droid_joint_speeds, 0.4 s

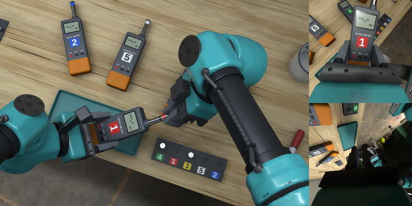R joints -18 47 72 19 83 104, 625 -13 174, -44 49 -75, -89 -16 42, 12. L joints -2 29 107 57 36 -116, 584 127 129, 31 -75 -59, -92 -38 -1, 55. Camera 491 11 920, 21 2 -98, 11 -99 0

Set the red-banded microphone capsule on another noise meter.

[0.00, 0.00, 0.00, 0.01, 0.00, 0.00, 0.71, 0.00, 0.00, 0.00, 0.00, 0.00, 0.00, 0.52]
